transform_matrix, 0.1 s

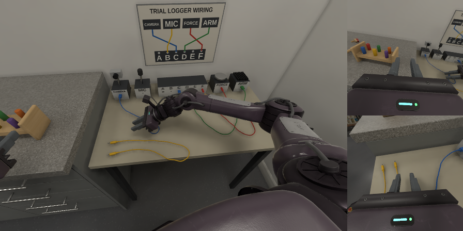R 570 -61 75, 35 75 -56, 90 -43 0, 24. L 506 262 277, 95 -20 -23, -20 -98 1, 29. Base. Head -26 48. Camera 125 -35 595, 60 -30 -74, -44 -90 0
right matrix: 0.239 0.904 0.355 0.570 0.509 -0.428 0.747 -0.061 0.827 0.002 -0.562 0.075; gripper: 0.024
left matrix: 0.224 -0.204 0.953 0.506 -0.037 -0.979 -0.201 0.262 0.974 0.010 -0.227 0.277; gripper: 0.029
base: 0.000 0.000 0.000
head: -0.459 0.831

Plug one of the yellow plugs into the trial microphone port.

right matrix: 0.169 0.952 0.255 0.565 0.529 -0.306 0.791 -0.021 0.832 0.001 -0.555 0.068
left matrix: 0.223 -0.205 0.953 0.506 -0.036 -0.979 -0.202 0.262 0.974 0.010 -0.226 0.277
head: -0.457 0.831
